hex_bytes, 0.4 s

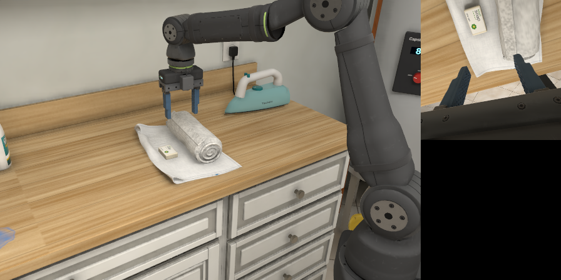R -74 434 1010, -1 100 0, 88 0 48, 70. Camera 595, 1 46 89, 100 -1 0

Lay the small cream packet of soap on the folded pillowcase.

7CE8157D28008008005C2
